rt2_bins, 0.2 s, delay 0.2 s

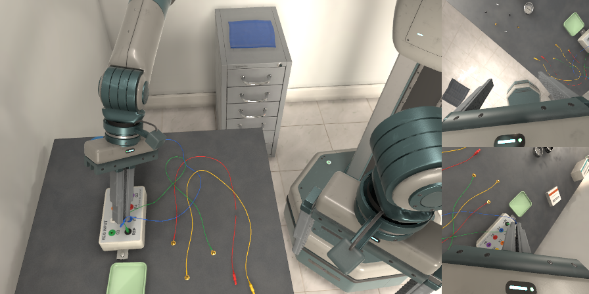R 799 -366 103, 44 18 -88, 89 -22 40, 4. L 720 35 268, 0 0 -100, 0 -100 0, 128. Camera 976 16 784, -50 -38 -78, -60 80 0

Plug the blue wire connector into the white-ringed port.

0 126 118 123 142 144 82 254 128 128 128 128 128 128 0
